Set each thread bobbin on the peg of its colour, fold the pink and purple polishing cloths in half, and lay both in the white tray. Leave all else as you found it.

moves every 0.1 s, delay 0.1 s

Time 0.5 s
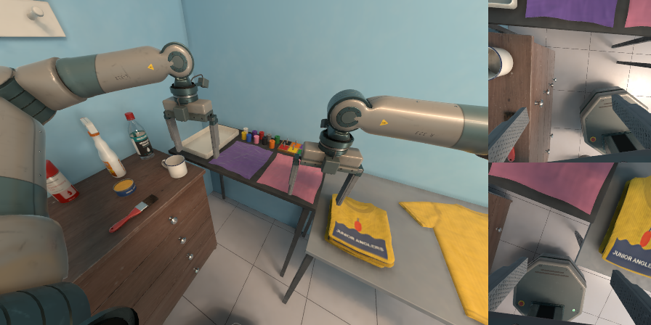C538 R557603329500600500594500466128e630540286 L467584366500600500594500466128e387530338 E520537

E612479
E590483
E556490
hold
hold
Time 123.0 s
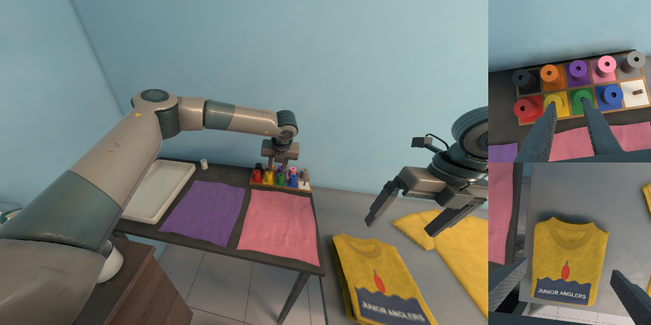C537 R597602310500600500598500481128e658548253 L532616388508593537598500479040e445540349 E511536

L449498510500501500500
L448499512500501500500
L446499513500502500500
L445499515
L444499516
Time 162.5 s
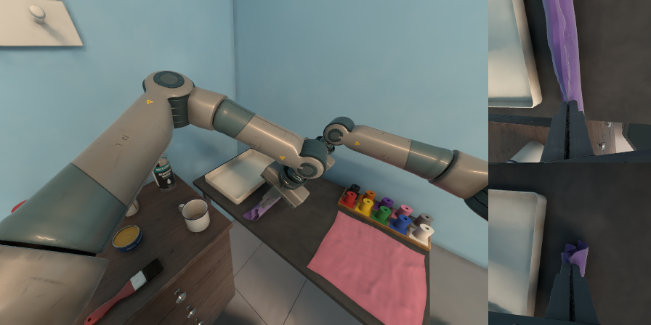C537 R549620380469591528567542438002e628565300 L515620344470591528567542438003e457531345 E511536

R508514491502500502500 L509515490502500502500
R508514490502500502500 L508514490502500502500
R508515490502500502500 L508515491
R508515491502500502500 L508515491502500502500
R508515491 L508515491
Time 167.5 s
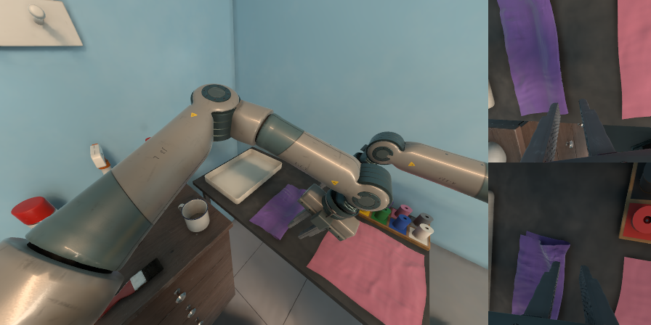C537 R574622358474594524568535436037e647566278 L540622321475594523569534436037e482536339 E511536

R538483462488501487506e506479490 L538483464489501488506
R540492460489501488500e509483484 L539491461489501488500
R541497459489500489506 L541496460490500489506
R542500458490500490500 L542500459490500490500
R542500459490500491500 L542501459491500490500
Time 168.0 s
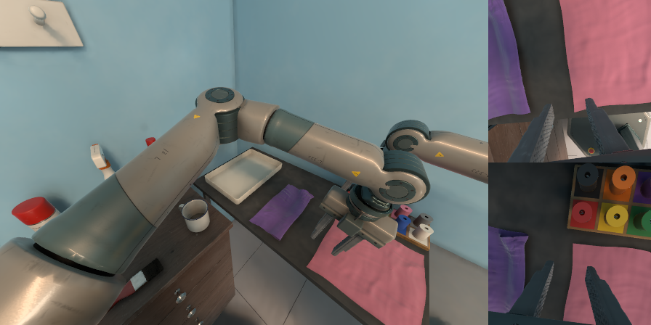C537 R589617343490599510571514431049e650557273 L555617307490599509572514432050e486537338 E511536

R540505461492500492500 L539505462493500492500
R537510464 L536510464495500494500
R531515468497500496500 L531515469497500496500
R527518473498500497500 L526519474498500497500
R520518479498500498500 L520518480
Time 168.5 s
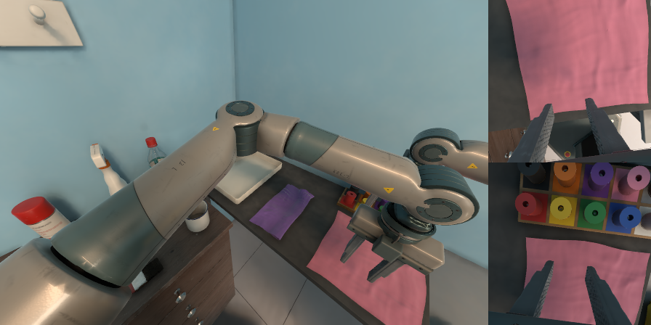C537 R604620329498600502572503431049e656557261 L570620293498600501572502431050e496543333 E511536

R514515485 L514515485
R508509491 L508509491499500499500
hold
hold
L499500498
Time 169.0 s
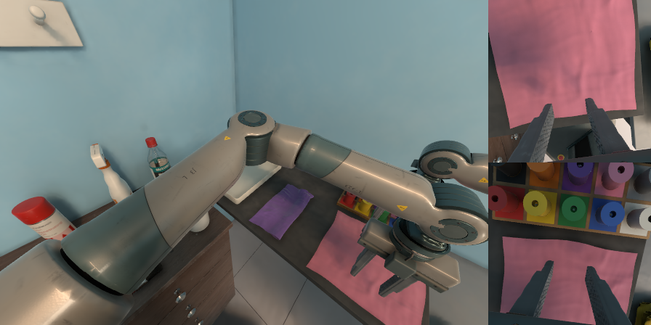C537 R609625324499600501572501431049e658560255 L574625288499600500572500431050e501547330 E511536

hold
hold
R499499499
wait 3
R499503499 L498503500
R499508499 L498508500
R499515499 L498515500
R499520500 L499520499
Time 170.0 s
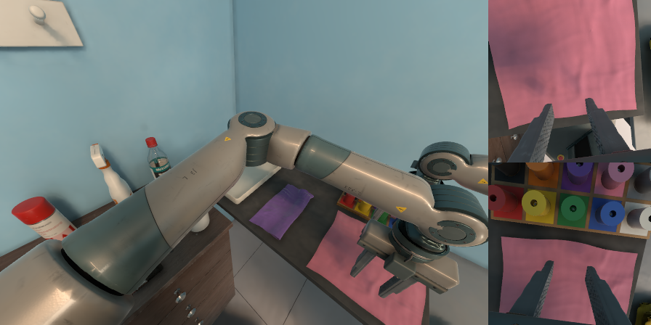C537 R609626324499600500572501431049e658560255 L574626288500600500572500431050e502548331 E511536

R498523500e499506503 L499523499
R498523500 L499524499
R498521499 L498521500
R499517499 L498517499
hold
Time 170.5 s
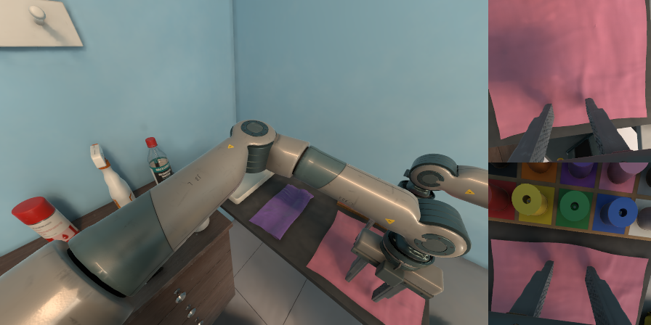C537 R609635324499600500572501431049e658563255 L574635288499600500572500431050e502553331 E511536

L499505499
R499501500
hold
hold
hold
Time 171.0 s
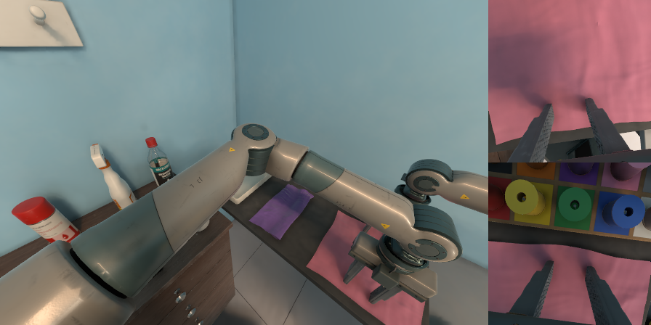C537 R609638324499600500572501431049e658564255 L574637288500600500572500431050e502555331 E511536

L499500499
R499500499
R499501499 L499502499
R499502499 L499502499
L499503499
R499502499 L499503500
hold
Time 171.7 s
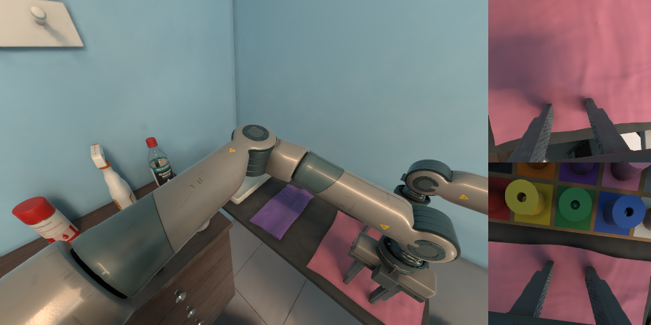C537 R609638324500600500572501431049e658564255 L574638289500600500572500431050e503555331 E511536

hold
hold
L499502500
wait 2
R499502499500500500490 L499502500500500500490
R499501499500500500490 L499501500500500500490
R498501499500500500490 L499502499500500500490
R498502500500500500490 L498502500500500500490
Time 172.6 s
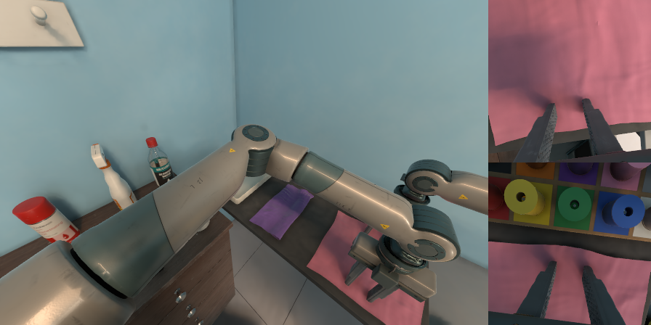C537 R609638325500600500572500431040e658564256 L575638289500600500572500431040e503555331 E511536

R498501500500500500490 L498502499501500500490
R498501499500500501490 L498501499501500500490
R499502499500500501490 L499502499500500500490
R499502499500500500490 L499502499500500500490
R500502498500500500494 L499502500500500500493
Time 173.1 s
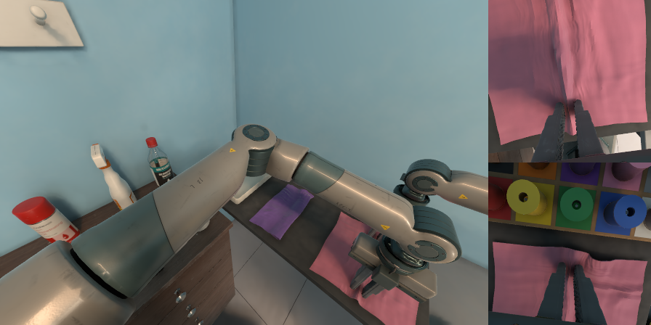C537 R609638325499600501572501431013e658564256 L574638288500600500572500431015e503555331 E511536

R500502498499500500494 L498502500500500500494
hold
R500501498499500500495 L499502500500500500495
R500502498
hold
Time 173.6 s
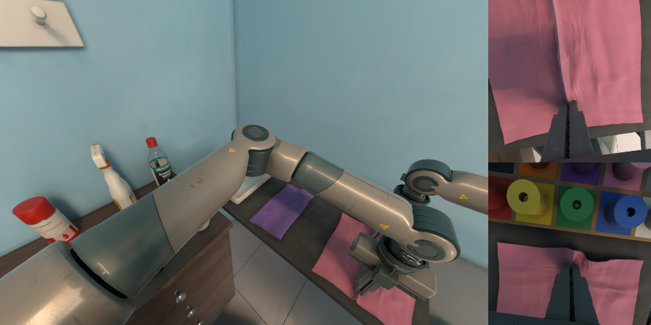C537 R609638325499600501572501431002e658564256 L575638288500600500572500431002e503555331 E511536

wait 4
R500499498 L499500500
R500496498 L498496500
R499491499 L498492500
R498486500 L497487500
R497481501500500499500 L496482501
R496478501 L496479502
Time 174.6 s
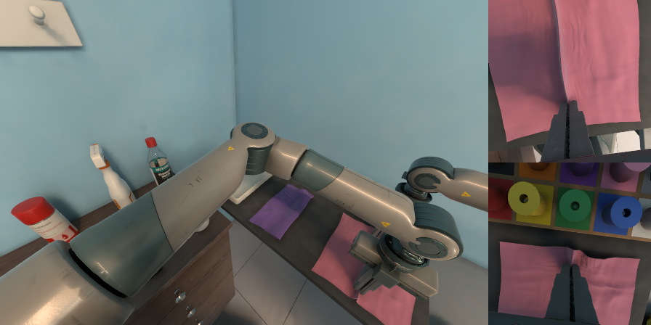C537 R608636324499600500572500431002e658564255 L574636289500600500572500431002e502554331 E511536

R495475503 L495476503
R494472504 L494473504501501500500
R492470506 L492469506
R490467508 L489468507
R487467510 L488467509500500500500
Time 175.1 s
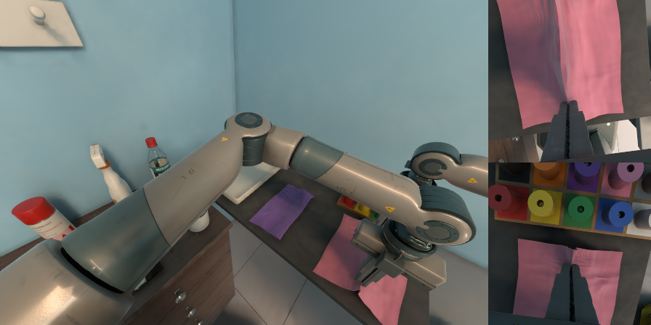C537 R607626326500600500572500431002e657560258 L572626290500600501572500431002e499548332 E511536

R485468512 L485468511
R483471514 L484471513
R482475515e489486522 L483474514500500501500
R480477516501500501500 L481477515501500502500
R479479517502500502500 L479479517502499502500
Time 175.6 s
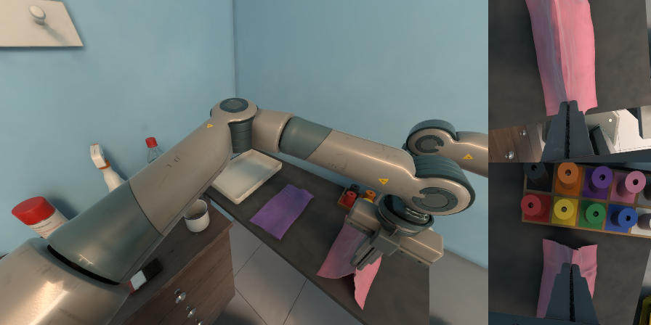C537 R601615331500600500572500431002e654556265 L567615295500600500572500431002e493542335 E511536

R477481519503500502500 L477481519503499503500
R475483522503499503500 L475483521503499503500
R473485523503499503500 L473485522503499503500
R472487524503499503500 L472487523503499503500
R472490524503499503500 L472490524503499503500
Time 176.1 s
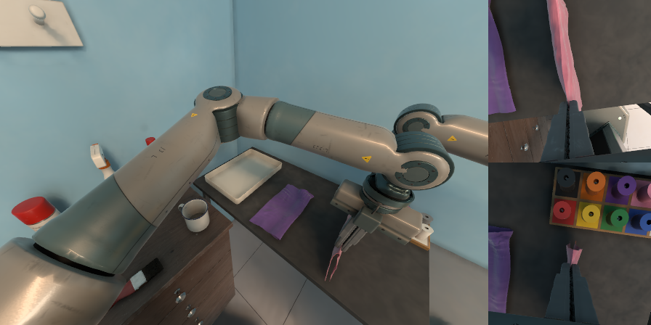C537 R592608340496600503573505431002e650552273 L558608303496600504573505432002e485536338 E511536

R472493524503499503500 L472493523503499504500
R472496524504500503500 L472496523503500504500
R473498524504500503500 L473498523503500504500
R474499523504500503500 L474498522503500503500
R475499521503500503500 L474499522503500503500
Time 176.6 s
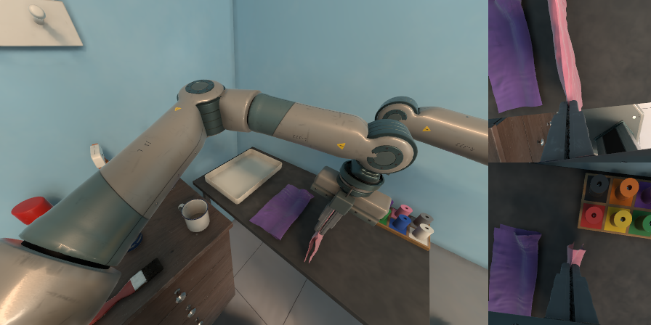C537 R582606349492599507573510432002e644551282 L548606313492599508573511432002e477534341 E511536

R476499520503500503500e486500517 L476499520503500503500e481495505
R478499518503500503500 L478499518503500503500
R481499515 L482499515
R484499512502500502500 L484499512502500502500
R487499510502500501500 L487499509
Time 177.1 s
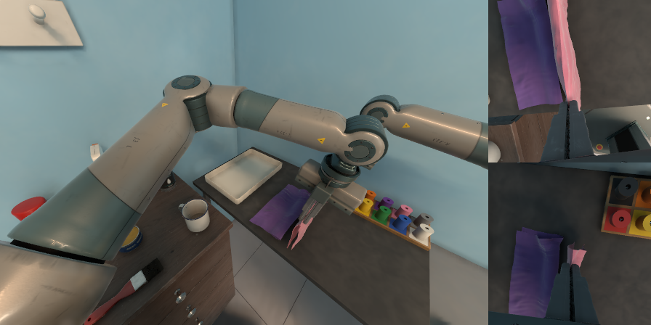C537 R574606357489599510572515433002e639551288 L540606320489599511572516433002e469532343 E511536

R490499508 L490499507501500502500
L493499504501500501500
R496499502
hold
L498499500
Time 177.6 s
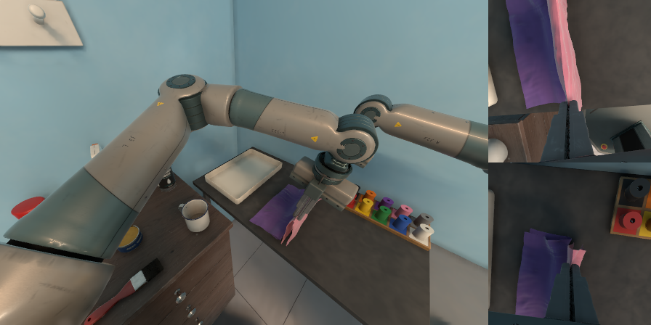C537 R571606359488599511572516433002e637552290 L537606323487598512572518433002e466532343 E511536

hold
hold
hold
hold
hold
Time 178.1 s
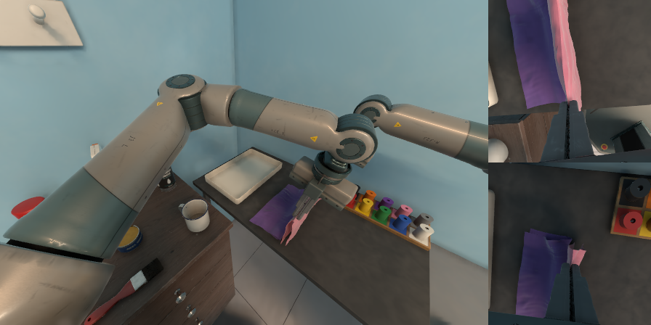C537 R571606359488599511572517433002e637552291 L537606323487598512572518433002e466532343 E511536

hold
hold
hold
hold
R499500499500500501500 L499501498
R500501498 L500502498
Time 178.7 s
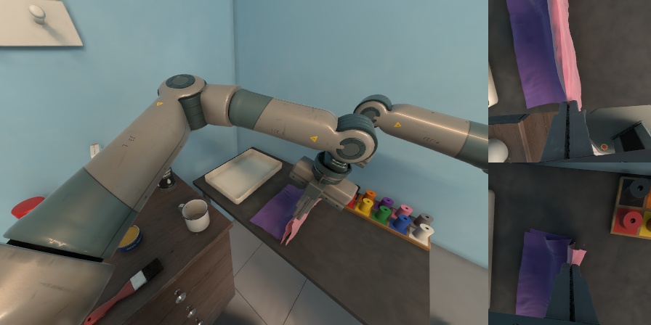C537 R571606359488599511572517433002e637552291 L537606323487598512572518433002e466532343 E511536

R501503498501500501500 L500504497
R502505497501500501500 L501505497501500501500
R502506496502500501500 L502507496
R503507495502500502500 L503508495501500502500
R504507494502500502500 L504508494501500502500
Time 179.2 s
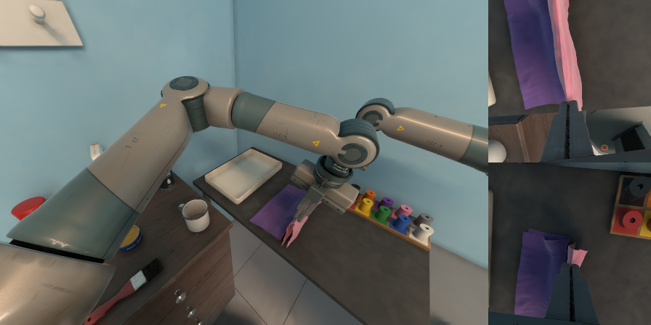C537 R572608358486598512572518433002e638553289 L538608322486598513572519433002e468533343 E511536

R505508493502500502500 L505508493
R507507492502499502500 L507507491502500501500
R508506490502499502500 L508507490502500501500
R510505489502500502500 L510506488502500502500
R512506487 L512506487
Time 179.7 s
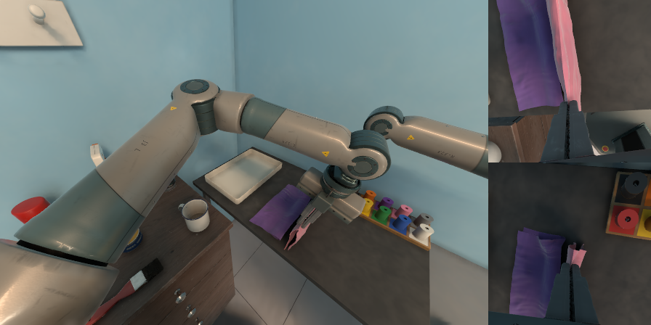C537 R575611356483598515572522434002e642556284 L541611319484598515572521434002e473534342 E511536

R513506487502500502500 L512506487502500502500
R512507487 L512507487
R511507488502500502500 L512507487502500502500
R511508488502500502500 L511508487502500502500
R511509488502500502500 L511509488502500502500
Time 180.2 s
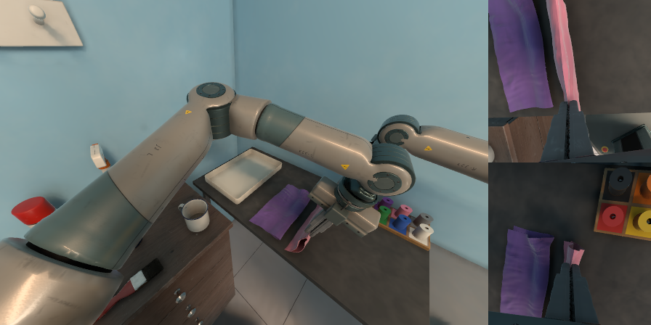C537 R580614351481597517571525434002e648559277 L546614315482597517571525434002e481535339 E511536

R511510488502500502500 L511510488502500502500
R511510488502500502500 L511511488502500502500
R510511489 L510511489
R510511489502500502500 L510512489502500501500
R509512490 L509512489502500501500
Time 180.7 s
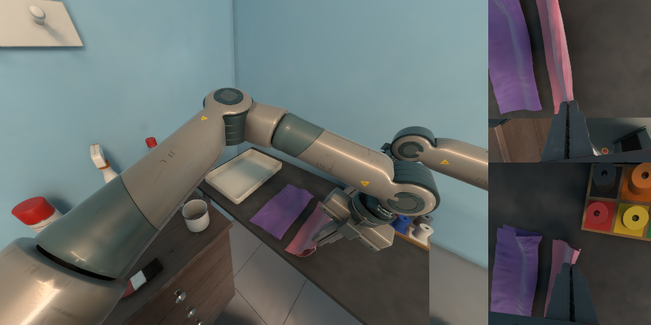C537 R584619347478596519570529435002e652562270 L550619311479596519570529435002e490537336 E511536

R509512490502500502500 L509513489502500502500
R509513490502500502500 L509513490502500502500
R509513490 L509513490502500502500
R509513491502500502500 L508513490
R508514491e508504482 L508514490502500501500
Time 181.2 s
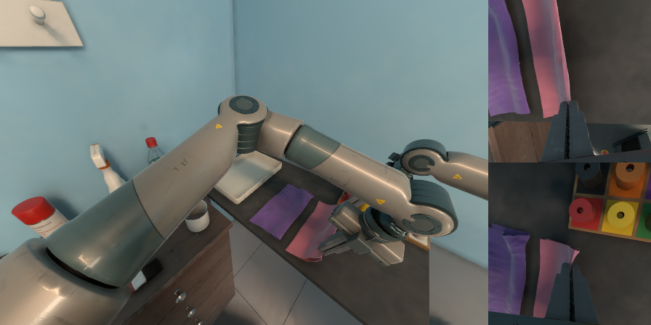C537 R588624343476595522569532436002e655565262 L554624307476595522569532436002e497540332 E511536

R508514490502500502500 L508514491502500501500
R508514490 L509515490
R509514490 L509514490501500501500
R509514490 L509514490
R508513491 L508514491
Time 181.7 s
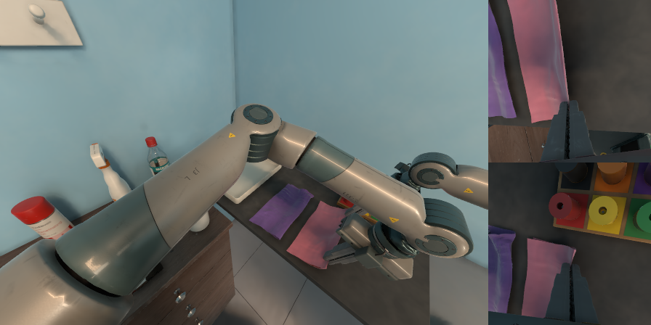C537 R592630340474594523569535436002e658566256 L558629303475594523569534436002e503543329 E511536

R507512491 L507512491
R507510492 L507510491
R507507492 L507507491e506524499
R507504492 L507505492e504539502
R506503493 L506504492e503553503
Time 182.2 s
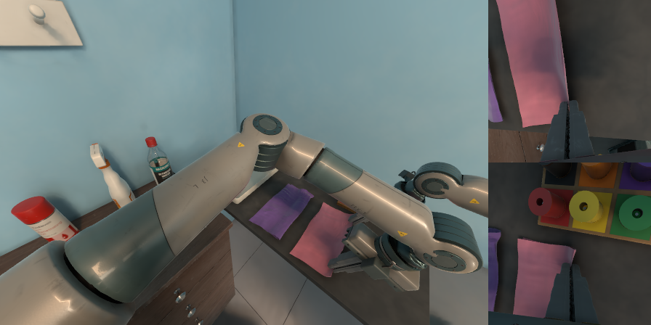C537 R595634337474594523569535436002e659568251 L561634300475594523569534436002e507548326 E511536

R505502494 L505503494500500500500e502560501
R504501495 L504502494e502567497
R504500495 Le501568494
Le500551494
hold
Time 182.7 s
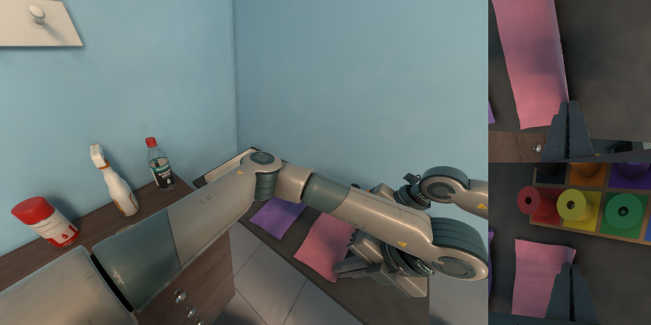C537 R597635335474594523569535436002e660568248 L563635298475594523569534436002e507571327 E511536

hold
hold
hold
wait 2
R497495501500500499500 L498495500
R495491503499500498500 L496491502499500499500e496489505
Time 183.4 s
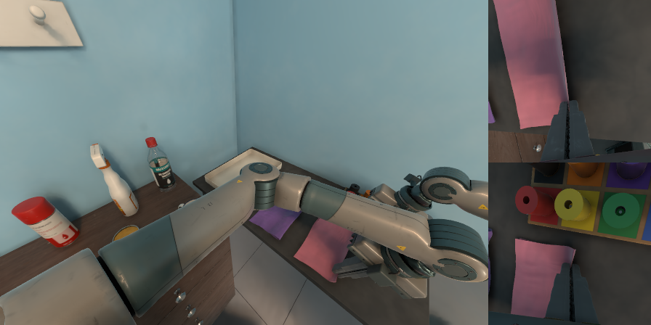C537 R597635335474594523569535436002e660568248 L563635298475594523569534436002e507578326 E511536

R493486505 L494486504498500498500e492477510
R491482507498500497500 L491482507e487469514
R488478509497500497500 L488478509497500497500e484462516
R486473511497500496500 L486474511497500497500e479459518
R483469513497500497500 L484469513496500497500
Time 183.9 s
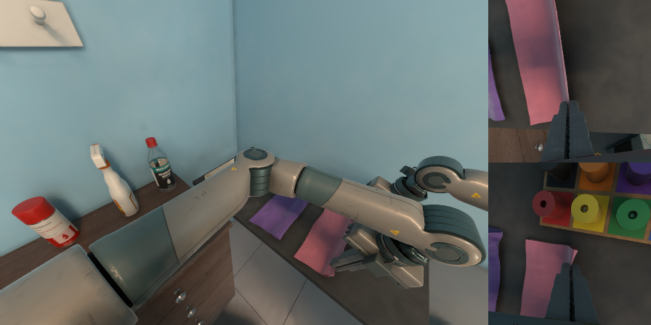C537 R595630337477595521570531435002e659566253 L561630301478595521570531435002e504570329 E511536

R482464515497500497500 L481465515496499497500e472445517
R479460518497500497500 L479460517497499497500e468434515
R476456520498500497500 L476456520498500497500e463423512
R473455523498500497500 L473455523497500498500e460433510
R470457526 L470457526498500498500e457450511
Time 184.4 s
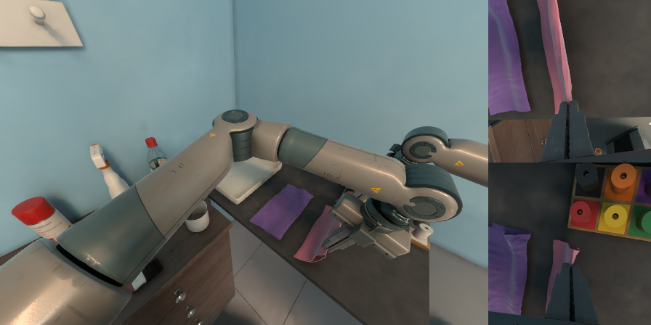C537 R588616344481597517571525434002e654560265 L554616307482597517571525434002e493548336 E511536

R467460532 L467461531e456466512
R464464536501500500500 L464465535501500500500e455465509
R461468540503500500500 L461468540502500501500e454464506
R459471542504500501500 L459471542503500502500e453469506
R458476544504501501500 L458477544503500502500e453480507
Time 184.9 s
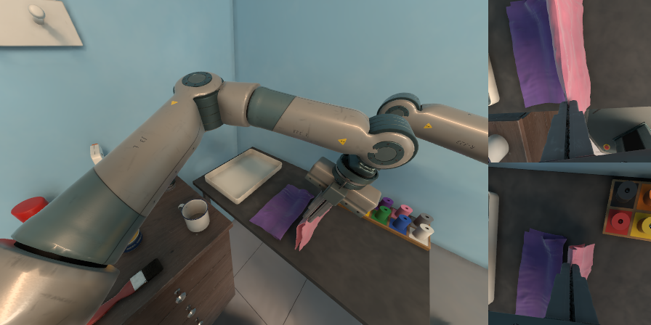C537 R575601357482597517571525434002e644552282 L541602321483597517571524434002e476530340 E511536

R458482546504501502500 L457483545503500503500
R458490547505501503500 L457490547504500504500
R458494547506500504500 L457494547505500505500
R458497548507500505500 L458496547507500505500e464491503
R458497548507501505500 L457497548507501505500e465484499
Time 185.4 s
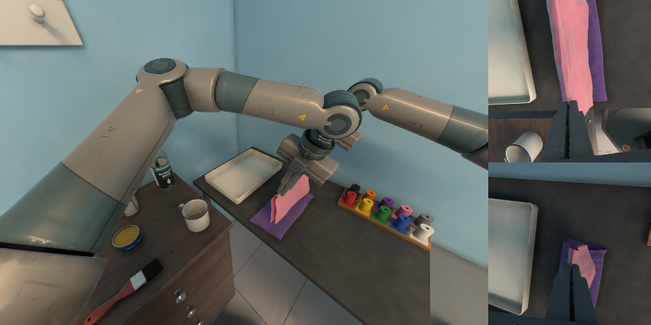C537 R559596375479595522570531435002e630549297 L525596339479595521570530435002e459525342 E511536

R457498549507501505500 L457498549507501505500e466485498
R457498549507501505500 L457498549507501506500
R457498550508501505500 L457498550507500506500
R457498550508501506500 L456498550507500506500
R457498549508501506500 L456498549507500506500
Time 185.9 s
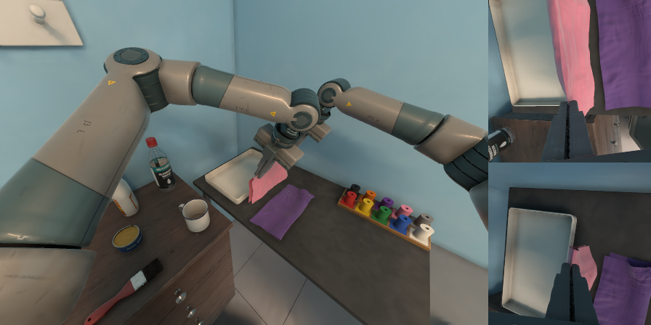C537 R543596395472591530567540438002e616551309 L509596358472591530567541438002e446520342 E511536

R456498549508500506500 L456498548507501505500
R455498548508501505500 L455499548507501505500
R455498547508501505500 L454499547507501505500
R455499545507501505500 L454500546507500506500e472504499
R456500543507501505500 L456500543507500506500
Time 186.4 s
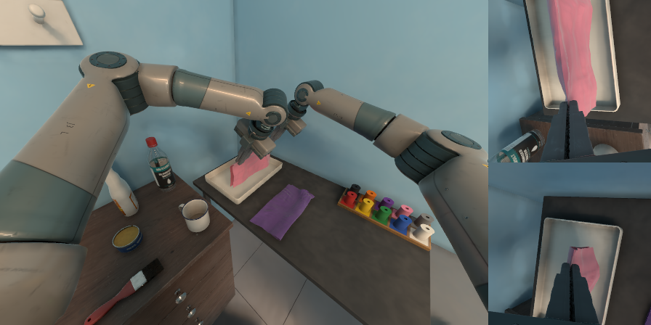C537 R526595414466586538563551441002e598553318 L493596378467586538563550441002e433522343 E511536

R459500540507501505500 L459500539507500506500
R463501535507501505500 L463500535506501505500
R469502529506501504500 L468501529505501504500
R474504524505501503500 L473504524504501503500
R480508519 L479508518503500503500
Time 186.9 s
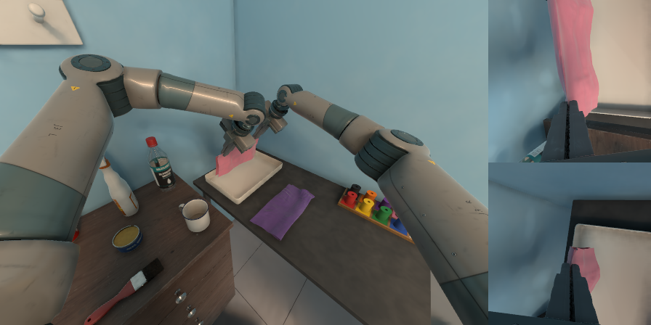C537 R511596429461581544559559445002e579555324 L478597392461581544559558445002e424523342 E511536

R484512514503500502500 L484513514
R488514510 L488514511502500502500
R492513507 L491513507
R495509504 L495509504
hold
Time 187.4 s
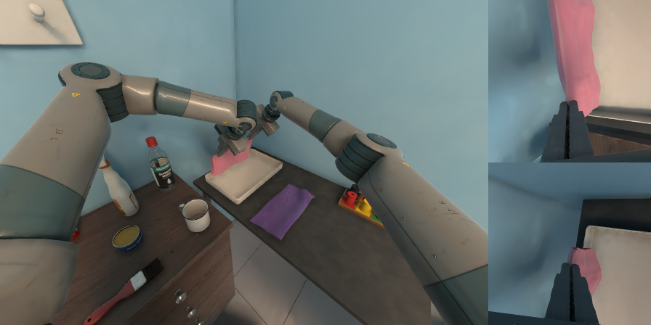C537 R506601435459579546558561447002e569558326 L472602398460579546558561446002e420526342 E511536

hold
hold
hold
hold
hold
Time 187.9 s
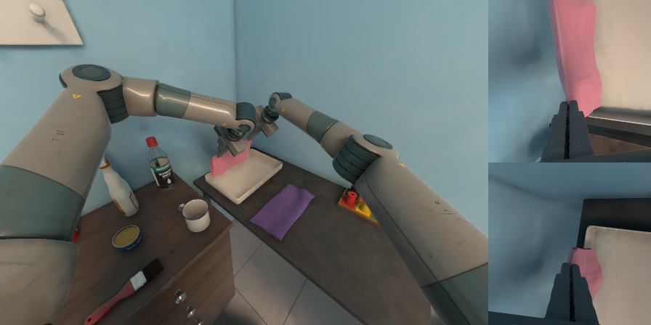C537 R505602435459579547558562447002e568559326 L471603398460579547558562446002e420527343 E511536

R502498497 L502498498
R503498497
R503498497
hold
hold
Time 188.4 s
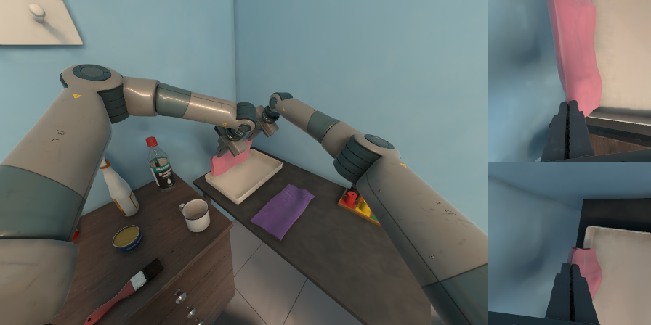C537 R506602435459579547558562447002e568559326 L472602398460579547558561446002e420527343 E511536

hold
hold
hold
hold
R501499498
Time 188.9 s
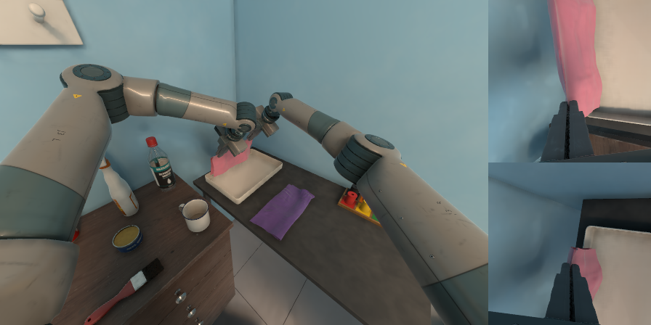C537 R506602435459579547558562447002e568559326 L472602398460579547558561446002e420527343 E511536

R501501498 L501501499
R501503498 L501503499
R502505498 L501506499
R502508499 L501508499
R502510498 L502510499
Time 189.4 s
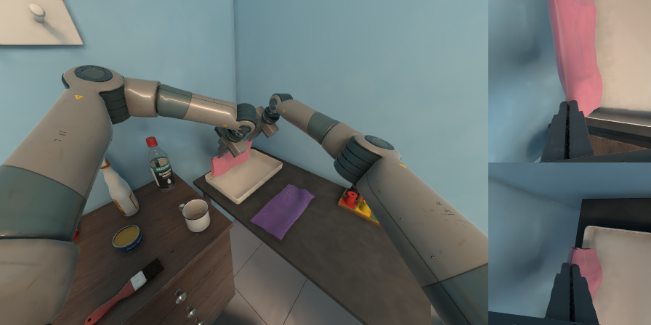C537 R506603435459579547558562447002e569560326 L472604398460579547558561446002e420528343 E511536

R503512498 L503512498
R505514496499501500500 L505514496499500499500
R507515493498500499500 L507515494499500498500
R510514490497500498500 L509514491497500497500
R512513487497500497500 L512513488497500497500
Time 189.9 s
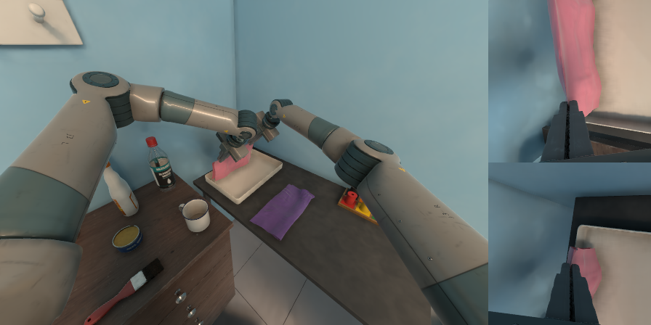C537 R507609434460579546558561446002e570562326 L473609398460580546559560446002e421531344 E511536

R515511485496500496500 L515511485496499496500
R517509483496499496500 L517509483495499496500
R518508482495499496500 L518508483495499496500
R518508483495499496500 L517508483494499496500
R517510483494499496500 L517510484494499496500
